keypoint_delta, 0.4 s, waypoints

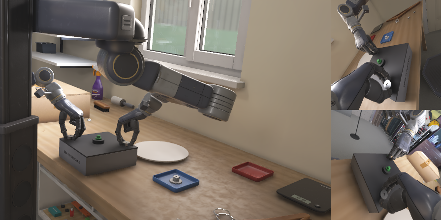R -103 433 1268, 0 100 0, -96 0 30, 21, tips 15 28 125, 24 65 126, 6 63 125, -10 42 56, -22 42 51. L -316 433 1285, 0 100 1, -100 0 9, 21, tips 14 -28 125, 25 -64 126, 6 -64 125, -10 -42 56, -22 -42 51. Base. Camera 523, 2 23 97, 100 -9 0

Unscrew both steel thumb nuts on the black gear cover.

R500500499520500494480501506t500490500i500511500m501513500r500500503l500499504 L500500500478500502522500498t501510499i499487500m500488501r500501506l500502503 B500500500
